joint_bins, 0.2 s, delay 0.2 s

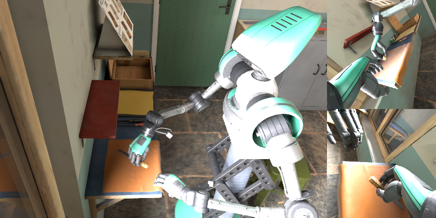R joints 29 11 -42 93 30 -68 -6, 471 45 67, 1 0 -100, 65 76 1, 13, tips 15 33 123, 21 62 125, 4 61 125, -13 57 122, -27 58 109. L joints -28 42 4 120 91 -37 -62, 361 191 74, 31 -36 -88, -57 67 -47, 54, tips 14 -12 124, 21 -81 125, 4 -82 125, -13 -82 122, -27 -85 109. Torso joints 365. Base. Camera 488 904 1063, -9 -78 -62, -100 6 7

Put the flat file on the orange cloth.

128 128 124 121 128 136 128 0 128 128 128 128 128 128 128 128 128 128 128 128 128 128 128 128 128 129 128 129 128 127 145 128 128 128 128 128 128 128 128 128 128 128 128 128 128 128 127 128 128 128
